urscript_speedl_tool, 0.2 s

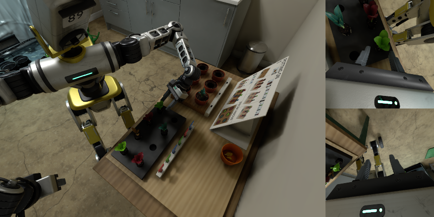R -364 574 105, -14 94 31, -91 0 -42, 54. L 14 657 512, -58 77 -27, -42 1 91, 54. Base. Camera 748, 0 81 59, 100 0 0

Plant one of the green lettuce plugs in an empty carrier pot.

speedl(in_tool([0.000, 0.000, 0.000, 0.00, 0.00, 0.00]), a=5) # right
rq_move(131) # right
speedl(in_tool([0.004, 0.002, 0.083, -0.02, -0.04, -0.01]), a=5) # left
rq_move(130) # left
set_base([0.000, 0.000, 0.00])
